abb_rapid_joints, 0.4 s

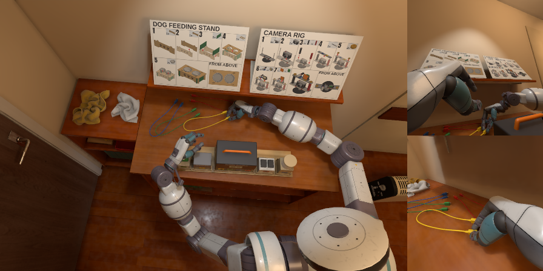R joints 106 19 -78 79 67 -41 56, 874 194 781, -16 57 -80, 96 27 0, 0, tips 21 45 153, 24 71 155, 9 54 87. L joints 47 24 35 116 98 -69 -14, 651 385 999, 46 -79 -40, -61 4 -79, 15, tips 21 -33 153, 23 -82 155, 9 -54 93. Torso joints 290. Base. Camera 195 414 2181, 38 -4 -93, -8 -100 1
T_ROB_R: MoveAbsJ [105.9,19.1,-77.8,78.7,66.8,-41.3,55.8], vmax, fine, tool0;
T_ROB_R: g_MoveTo 0.0;
T_ROB_R: Set_thumb [21.4,45.1,152.9];
T_ROB_R: Set_index [24.5,70.8,155.3];
T_ROB_R: Set_middle [8.5,54.1,87.2];
T_ROB_L: MoveAbsJ [46.8,23.8,35.5,116.0,98.0,-68.6,-13.6], vmax, fine, tool0;
T_ROB_L: g_MoveTo 14.6;
T_ROB_L: Set_thumb [21.2,-33.4,153.0];
T_ROB_L: Set_index [22.8,-82.5,154.8];
T_ROB_L: Set_middle [8.6,-54.3,93.1];
Set_torso [290.1];
Set_base [0.0,0.0,0.0];

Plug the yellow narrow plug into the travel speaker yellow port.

T_ROB_R: MoveAbsJ [106.9,22.9,-77.7,88.3,62.8,-44.4,63.4], vmax, fine, tool0;
T_ROB_R: Set_thumb [22.6,51.6,151.5];
T_ROB_R: Set_index [25.5,64.7,153.4];
T_ROB_R: Set_middle [8.5,54.0,81.8];
T_ROB_L: MoveAbsJ [46.4,22.2,33.2,117.7,95.8,-66.9,-13.3], vmax, fine, tool0;
T_ROB_L: Set_thumb [21.1,-33.5,153.0];
T_ROB_L: Set_index [23.0,-82.0,154.6];
T_ROB_L: Set_middle [8.5,-54.3,93.3];
Set_base [0.1,0.0,0.0];
